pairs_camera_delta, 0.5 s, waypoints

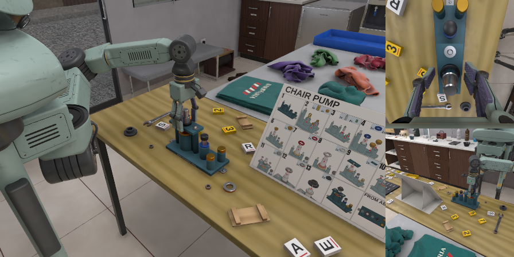R -23 -25 920, 2 84 54, -71 40 -58, 64. Base. Camera 598, -2 -84 -54

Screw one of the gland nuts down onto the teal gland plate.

position x=+0 y=-61 z=-48 rotation rx=-0.1 ry=-3.7 rz=-2.6 | base forward=+0 left=+0 turn_left=+0.0
